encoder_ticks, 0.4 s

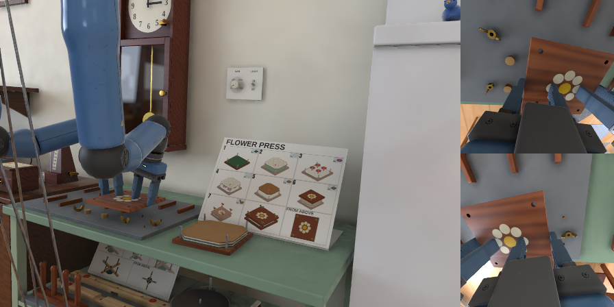R joints -20 4 101 11 -102 20, 435 -43 821, -1 20 -98, 4 -98 -20, 49. L joints -15 1 105 10 -103 20, 430 84 821, 1 -18 -98, 4 -98 18, 49. Torso joints 687. Base. Camera -422 -801 1105, 87 47 -12, 48 -88 5
1823,2096,3199,2176,891,2279,49,1882,2062,3240,2167,878,2272,49,687,0,0,2048

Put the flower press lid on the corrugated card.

2001,2068,3232,2189,852,2097,47,1719,2137,3151,2163,928,2433,47,687,0,0,2048
